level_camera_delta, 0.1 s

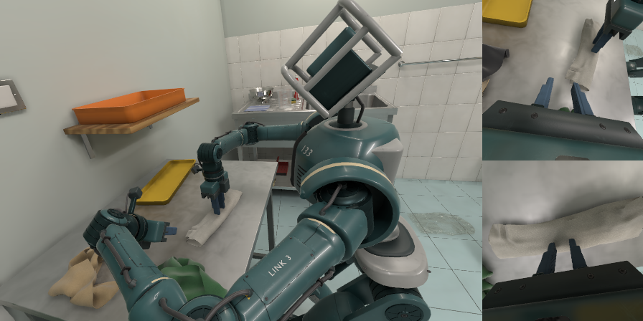R -124 471 637, 0 100 -1, 38 1 93, 26. L -258 426 493, 19 68 70, 96 1 -27, 35. Base. Camera 1330, -4 42 91, 99 10 0

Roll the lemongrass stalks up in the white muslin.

R502480501501498500540 L504500502495501502540 B500500500
